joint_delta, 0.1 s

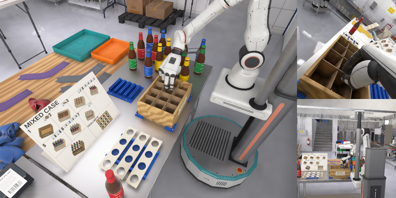R joints -12 9 131 45 57 -139, 420 235 116, 0 9 -100, 0 100 9, 0, tips 21 57 176, 33 76 178, 8 76 178, -14 61 79, -31 60 72. Torso joints 522. Base. Camera 137 1034 859, 34 -61 -71, -88 -48 0

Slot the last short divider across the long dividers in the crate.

R500503504510494491500t503524491i498488495m499489495r500500500l501500500 B500500500
